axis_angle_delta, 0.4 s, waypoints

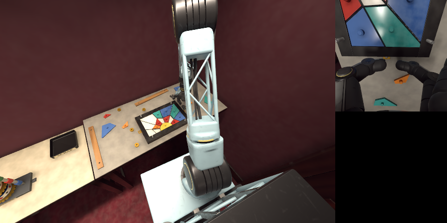R 587 -203 920, 1 1 -100, 100 9 1, 19, tips 0 -22 158, 30 125 157, 0 20 160, -30 125 157. Base. Head -24 52. Camera 10 174 1705, 57 -25 -79, -40 -92 0

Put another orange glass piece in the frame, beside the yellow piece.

position: 5.8 -11.1 -2.9; rotation: -0.75 -0.25 -0.61 0.8; gripper: 1.8; thumb: 0.0 -0.1 0.0; index: 0.0 0.0 0.0; middle: 0.0 0.1 0.0; ring: 0.0 0.0 0.0
base: 0.0 0.0 0.0
